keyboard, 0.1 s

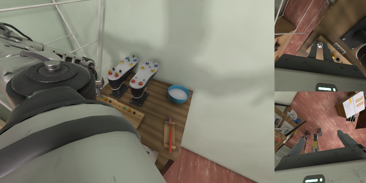R 431 266 -131, 0 100 0, 53 0 -85, 110. L -246 494 486, 0 100 0, 100 0 1, 20. Base. Head 58 44. Camera 529, 0 69 72, 100 0 0

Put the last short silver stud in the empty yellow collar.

-
